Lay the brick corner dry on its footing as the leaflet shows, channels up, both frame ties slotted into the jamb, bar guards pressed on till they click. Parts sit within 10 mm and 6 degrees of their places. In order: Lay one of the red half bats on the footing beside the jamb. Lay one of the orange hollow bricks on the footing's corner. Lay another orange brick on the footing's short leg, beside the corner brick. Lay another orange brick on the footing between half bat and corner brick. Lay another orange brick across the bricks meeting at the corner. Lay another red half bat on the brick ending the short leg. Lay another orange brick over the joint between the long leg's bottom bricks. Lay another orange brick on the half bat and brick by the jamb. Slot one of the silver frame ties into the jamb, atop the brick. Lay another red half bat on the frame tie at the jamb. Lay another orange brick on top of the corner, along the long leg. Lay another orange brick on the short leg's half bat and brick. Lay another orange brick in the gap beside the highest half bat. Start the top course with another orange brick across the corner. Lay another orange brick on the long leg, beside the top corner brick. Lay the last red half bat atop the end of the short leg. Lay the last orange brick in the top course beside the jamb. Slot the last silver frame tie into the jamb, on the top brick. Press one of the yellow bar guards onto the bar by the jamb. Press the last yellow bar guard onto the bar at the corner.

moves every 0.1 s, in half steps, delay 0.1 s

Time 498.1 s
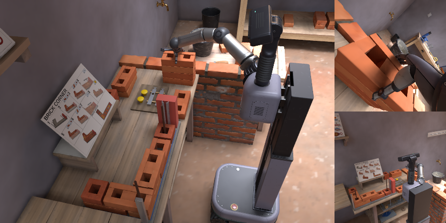C546 R498787645500600500521500598080t513488601i518602596m503601599r490602595e559717593

R500498496t501527504i499483506m500487503r500495502
R500496496t501526504i500483506
R500494496
R500490496m500487503
R500486496
R500482496
R500476496
R500468496
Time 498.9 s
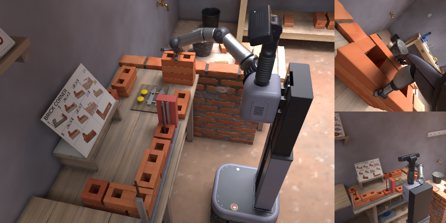C546 R497786645501600500521500598080t513490602i518600596m503600599r489601595e559716593

R502448494
R503426490502498502500t498525503m501489502
R500406464502490500500e526458499
R492390434502480500500t497526503
R484402397500470500500
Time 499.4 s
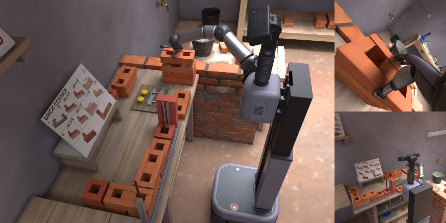C546 R497777643500600500519500598080t514489602i518599597m503599600r490600596e563710593

R481424373500464500500
R480446357500460500500e527450484
R478458355500458500500
R478462353500456500500
R478462353500456500500
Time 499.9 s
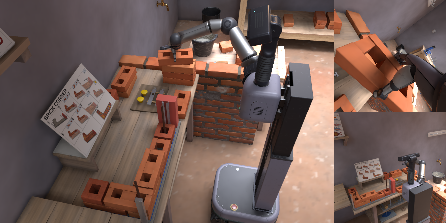C546 R492766619500600500493500600080t513489601i518599597m503599600r490600596e568700590

R478462351500456500500e501468474
R478462351500456500500
R480462353500456500500
R480462355500456500500
R480462353500456500500e482476463
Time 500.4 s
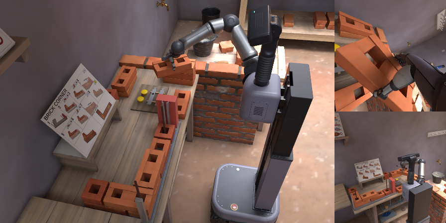C546 R487761590500600500463500593080t513489601i518599597m504599600r490600596e567693583

R478462353500456500500t499526504i499486505m500489502r501496502
R478462353500456500500
R478464353500456500500
R480464353500456500500e469486454
R480462353500456500500
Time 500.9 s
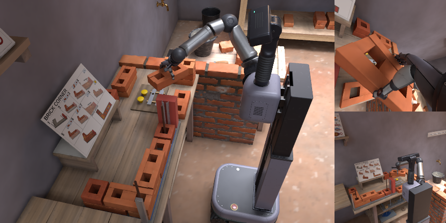C546 R482755562500600500437500578080t513489601i518599597m503598600r490599596e562689574

R480462355500456500500
R478462355500456500500
R478462353500456500500e463498442
R478464353498456500500
R480464353498458500500
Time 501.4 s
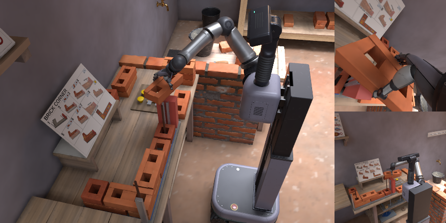C546 R477750533501600500417500555080t513489601i518599597m503598600r490599596e555688563

R480464355500458502500
R480472357500458502500t499527504i500488505e458512432
R481482365500460502500
R487508401500470500500
R493526442500482502500
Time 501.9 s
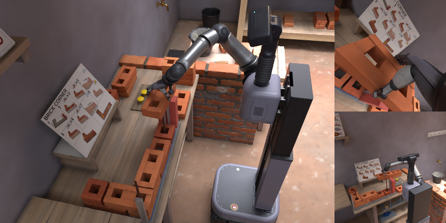C546 R472747505501600500404501529080t513489601i518599597m503598600r490599596e547690550

R501526478
R504512496
hold
hold
R504490498500500500500
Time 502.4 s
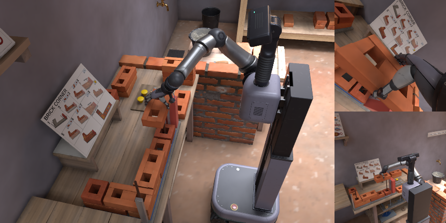C546 R471752500500600500403500524080t513489602i518599597m503598600r490599596e546691549

hold
hold
R504510498500500502500
R504532494500500504500
R504564494e480522493
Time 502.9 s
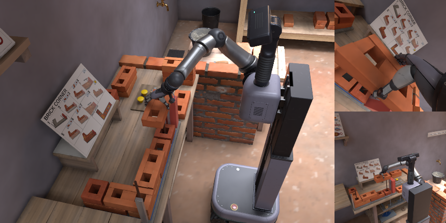C546 R471753500500600500403500524080t513489602i518599597m503598600r490599596e545692548

R502586496
R504600498
R504604500
R506604500
R506604498e467546480
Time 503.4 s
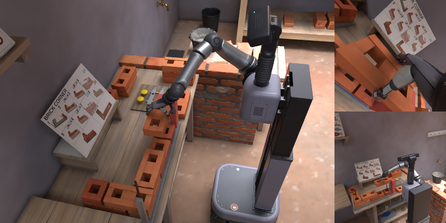C546 R471773499499600500403499524080t513489602i518599597m503598600r490599596e540698545

R506606498
R504604500
R504592504
R506580504
R506562506
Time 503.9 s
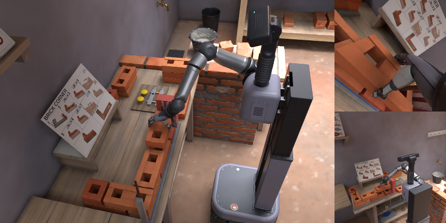C546 R471796499499600500403499524080t513489602i518599597m503598600r490599596e533708541

R506548506t498528504i500489504m501489502r499496502
R504532506
R504520502
hold
hold
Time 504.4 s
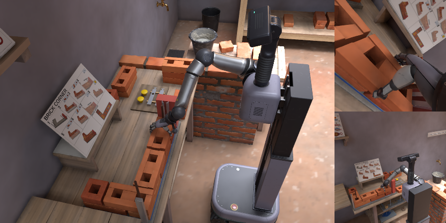C546 R471806500499600500403499524080t513489602i518599597m504598600r490599596e531713540

hold
hold
R502502500t499514503i500494502m500494501r500498501
Rt500501500i500500501m500500501r500500501
Rt499499499i500502499m500502499r500502499
Rt500498499i500503498m500503498r500503498
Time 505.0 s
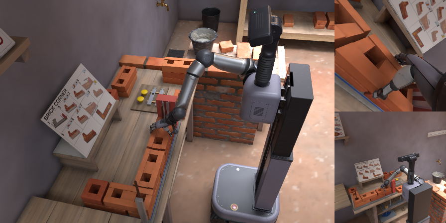C546 R471806500498600500403498524080t513487601i518601597m504599600r490600597e531713539

Rt500497499i500503497m500504497r500503497
Rt502491496i500506495m500507495r500506495
Rt497489493
Rt498490494i500502499r500504497
Rt500494496
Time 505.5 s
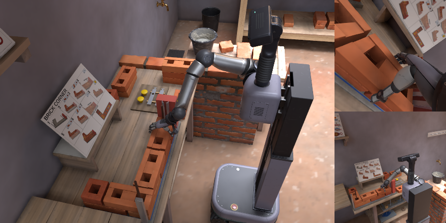C546 R471806500499600500403499524080t512476595i518607591m504607594r490607591e531713539

Rt501497497m500500499
R502490500t501498498i499500500m500500499
R502474500e505488514
R502452500
R502432500
R502434500
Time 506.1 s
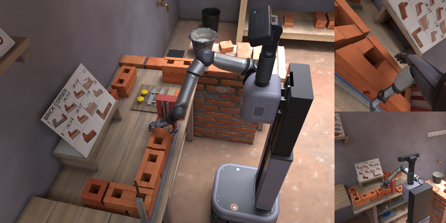C546 R471802501499600500403499524080t513472592i517607592m504607593r489608590e532710541

R502454498
hold
hold
hold
hold
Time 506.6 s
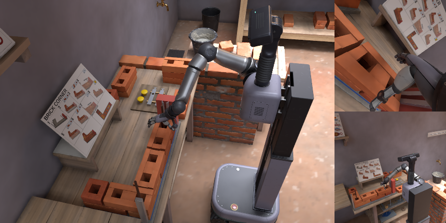C546 R471795500499600500403499524080t513472592i517607592m504607593r489608590e534707542

Ri500499501m500499501
Rt500503503i499495504m500483505r500493504
Rt502509507i497489508m500452500r500466507
Rt501514510i496485510m501440481r501434487
Rt500514508i496487507m502451465r502439466
Rt501510505i498491504r500465462
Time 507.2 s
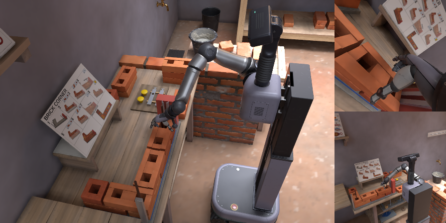C546 R471795500499600500403499524071t514484601i513593602m504544578r490544581e534707542

Rt499505502r501490479
Rm500498495r501498491
Rr501499495
R502488500t499507502i500488502
R502466500t500512501i500483501
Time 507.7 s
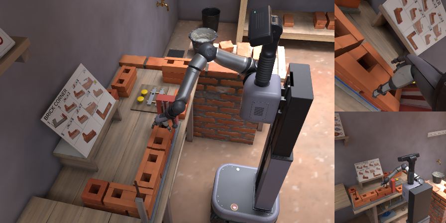C546 R471795500499600500403499524058t513491604i513586604m505537562r492534556e534707542

R500436500t500512501i500485501
R500402500t500511500i500488500
R498376502t500510499i500494500e536448530
R495362510t500511500i500495500e538450536
R486366529502500498500t500510500i500495500e534460542
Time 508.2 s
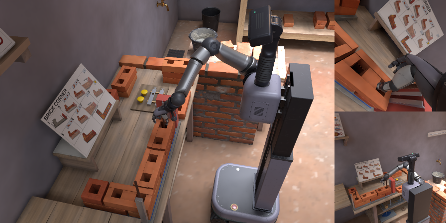C546 R471777501499600500403499524030t513509604i513567605m505537562r492533555e539698546

R469390560504500498500t500505500i501491499e527476547
R453424587508500498500t500499500i500499500e515494549
R440466609510500497500t500502500i500497500e501514548
R434500620512500497500t501516497i501485497m500500498r500501498e490530545
R433522626512500497500t500502500i500498500m500500501r499500500
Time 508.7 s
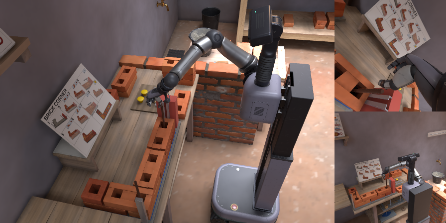C546 R462763518500600504403499524016t513518604i513557605m505536562r492534555e542697555

R437532626512500499500t500498500i500505501m500500501r500500501
R441536629512500499500r500500501
R449538629512500499500
R455538633514502499500e488548537
R461540632514502499500
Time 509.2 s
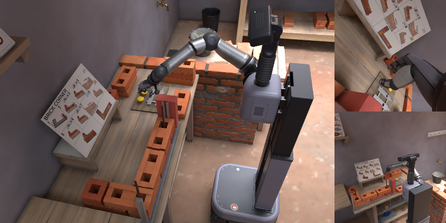C546 R450770544502599512403499524020t513516604i513562606m505536563r492534555e539706563

R469542636514502497500
R477544635514500497500
R487544637516500497500
R499546634516500499500e504540542
R511546634518500499500e510536545
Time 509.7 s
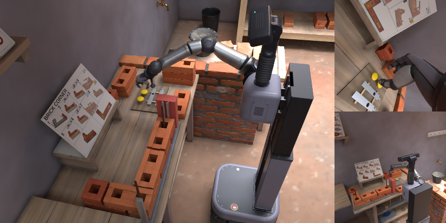C546 R446779571504597522403498524021t513516604i513562606m505536563r492534555e538715570

R523552631516500497500
R529564625516500497500
R530580609514500497500
R527602585512500499500
R519620559508500500500
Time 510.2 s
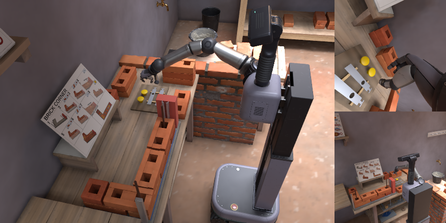C546 R451793596506595532403498524021t513516604i513562606m505536563r492534555e540723577

R512632531e480580495
R507630512e479586487
R504610502502500500500e481578483
R502580498e489560483
R502546498
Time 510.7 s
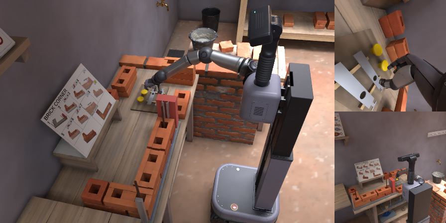C546 R452817600506594533403498524021t513516604i513562606m505536563r492534555e537738576

hold
hold
hold
hold
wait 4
R500514498
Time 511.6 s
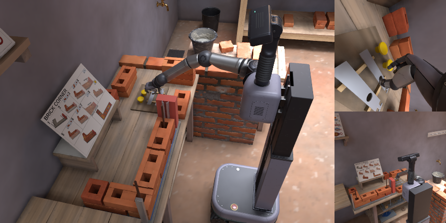C546 R452819600506594534403498524021t513516604i513562606m505536563r492534555e537740575

R502530498
R502544496
R502544496
R500532498
hold
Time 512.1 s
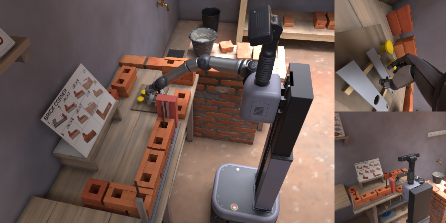C546 R452827600506594534403498524021t513516604i513562606m505536563r492534555e536746572

hold
hold
hold
Rt500504500i500495500
Rt500505500i500494500
Ri500494499
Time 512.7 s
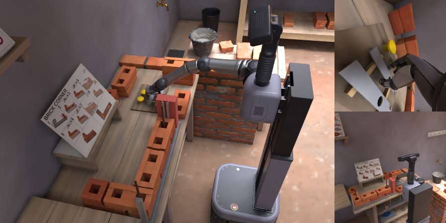C546 R452828600506594534403498524016t513519604i513559606m505536563r492534555e536747572

Rt500504500
Rt500504500i499500500
Rt500502500i500497500
Rt500506498i501492498m500500498r500500498
Rt500508498i501488497m500500497
Ri501490497r500500497
Rt500510498i501490498m500500497
Rt501510498r500500498
Rm500500497r500500498
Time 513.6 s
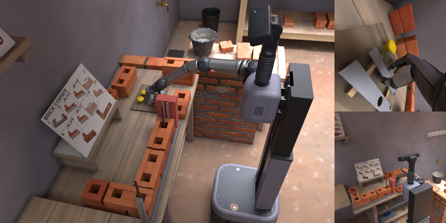C546 R452828600506594534403498524012t513521604i513555605m505537558r492534552e536747572

Rr500500498
hold
Rm500500497r500500498
R502496498
R502494498
R502490498m500501498r500501499
R502486498
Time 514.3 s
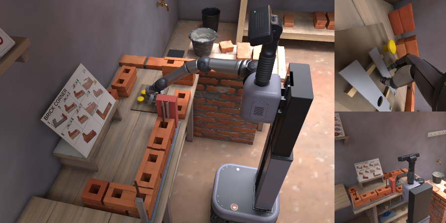C546 R452828600506594534403498524012t513521604i513555606m506537554r492534549e536747572

R502482498
R502478498t500510498r500501499
R502476498
R502474498
R502464498
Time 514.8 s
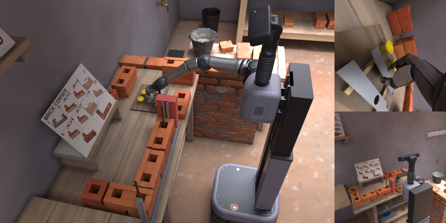C546 R452824600506594534403497524012t513521604i513555606m505538553r492536547e536743573

R502448498
R500420494
R497390484e517424521
R492374464
R485370443t501510498i502489497
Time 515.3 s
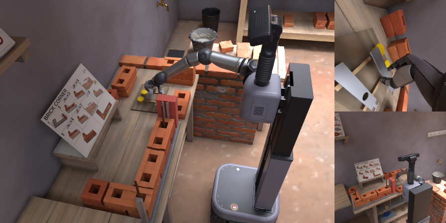C546 R452811599506594534403497524005t513526604i513550604m506538553r492536547e538731576

R479382417500500500500t501505499i501495499
R474396395t499496502i499504502m500499510r500498508
R478410381t499498502i499503503
R485418373t499500502i499501502e485454449
R492438398t500504500i500496500e492466462
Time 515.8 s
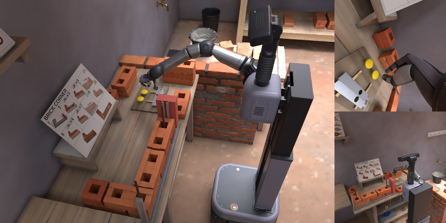C546 R447789582506594534403497524001t512529604i513548606m506536561r492534554e537719569

R499462436t500505500i501494499
Rt500505500
Rt500504500
Rt500503499
R502498502t501507498i501493498m500500498r500500499
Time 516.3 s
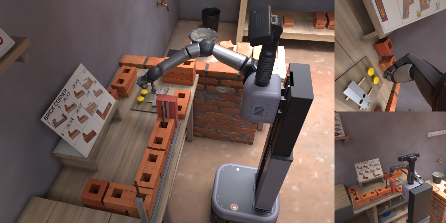C546 R446783572506594534403497524000t512534605i514544605m506537562r492534555e536716566

R511502515502500500500t501504498i501495498m500500497r500500498
R522506537506500500500r500500497
R536516564510498497500t501504499m500500497
R547526586514498497500r500501498
R551544595514498497500t500505499i500496499e525504549
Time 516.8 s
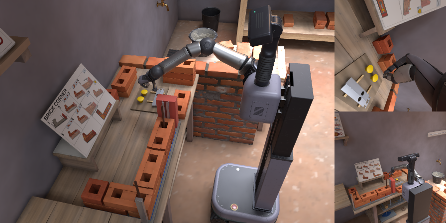C546 R450785578506593537403497524000t513534604i514543605m506537559r492534552e539715571

R549564593514498497500
R542588578t500504498
R533608558508500498500
R522618533506500498500
R513620517i501496499
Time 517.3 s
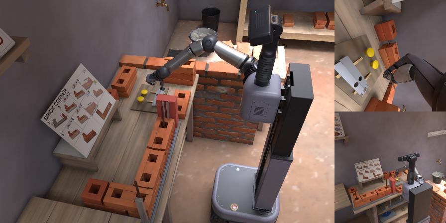C546 R458800595508590544403497523000t512534604i514543605m506537558r492535551e540721576

R504602504t501504499e479572491
R502580500
R502548498
hold
hold
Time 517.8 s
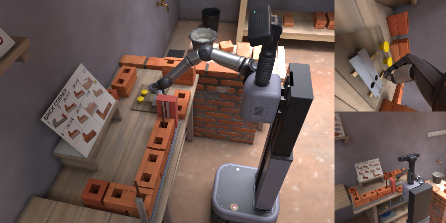C546 R459818596508589545403498523000t512534604i514543605m506537558r492535551e537732575

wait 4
Rt500504499i500497499
hold
hold
R502514498t501504498i501497499
R502530498
R504538496
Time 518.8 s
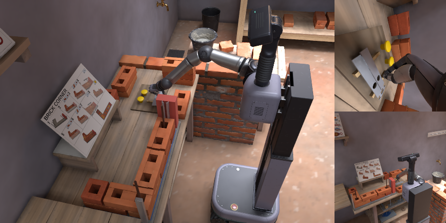C546 R459819596508589545403497523000t512533604i515542605m506537558r492535551e537733575

R502534498
R502526498
R498518500
R492512500i500499499
R488510501t501506498i501497498
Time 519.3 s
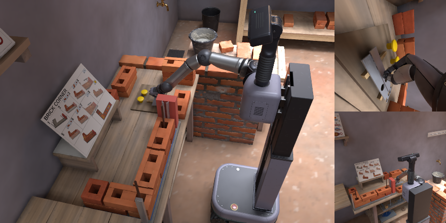C546 R459825596508589545403497523000t511533604i515541605m506537558r492535551e536738573

R482508501t502510497i501493497m500500498r500500498
R480508503i501494497
R478506503m500500497r500500498
R478504503i500497498r500501498
R480504503t504509498m500501499r500501499
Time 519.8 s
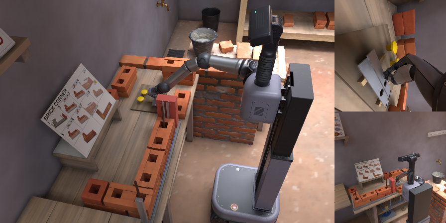C546 R456826597508589545403497523000t509534604i516539604m506537555r492535549e534742571

R482502503
R488502503t504508498i500498499m500500501r500500501
Rt504507499i500499500m500499503r500499502
Ri499500500m500499504r500499503
Rt503506499r500499503
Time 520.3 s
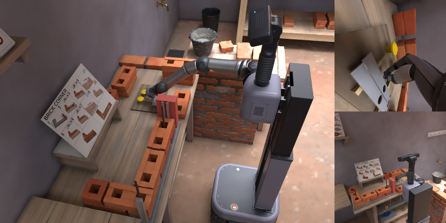C546 R453827598508589545403498523000t510533605i515540605m506537556r492535550e534745569

Rt503507499i500497499m500500503r500499503
Rt503506498i501497499m500500501r500500501
Rt502504499i500499500m500500501r500500501
Rt502503499i500499500m500500501r500500501
Rt502504498i500498499
Rt502505499i501497499
Rm500500499
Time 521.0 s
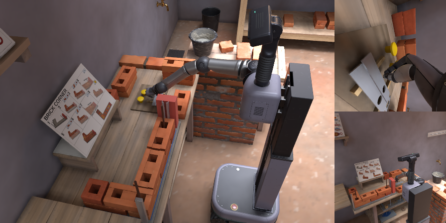C546 R453827598508589545403497523000t510534605i514542605m506536560r492534553e534745569

Rt502503499i500501500m500501500
Rt502502499i500502500m500500501r500500501
hold
Rt502503499i500501500m500500502r500500501
Rt502504499m500500501
Ri500501500
hold
hold
hold
hold
hold
hold
Rt501503499
hold
hold
Rm500500499
hold
hold
Rr500500499
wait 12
Ri501500500
Rm500500499
hold
Ri500501500
R500490498
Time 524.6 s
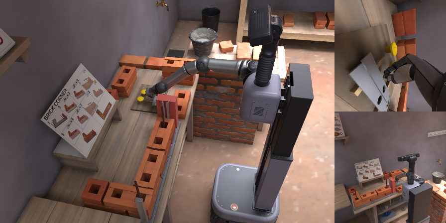C546 R453827598508589545403497523000t510534604i516541605m506537560r492534554e534745569

R500470498
R500444498
R502422498m500500501
R502418498
R502438498
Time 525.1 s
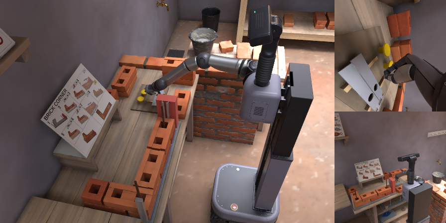C546 R452817598508589545403497523000t510534604i516541605m506536561r492534554e535737571

hold
hold
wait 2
Rt501502499i500502500
Rt501496500i499509502
R502498498t501483502i498526503r500500501
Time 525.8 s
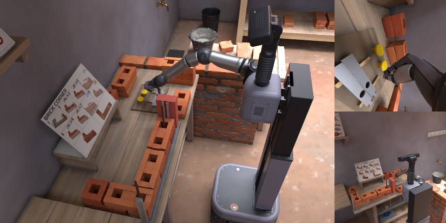C546 R452813598508589545403497523000t510533604i516541605m506536561r492534554e535733572

Rt500467501i499539501m500500501
Rt501460498i499542497r500500501
Ri499528495m500500501r500500501
hold
hold
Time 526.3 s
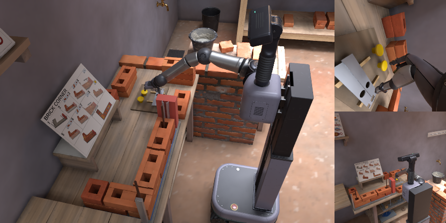C546 R452813598508589545403497523057t512491604i514586605m506536562r492534555e535733572

hold
R512500501492500498500t500504501i499495501
R526502505484502497500t500510500i499489496
R547506511472502496500t500513495i499488492e535486556
R561510515464504494500t501514489i500490488
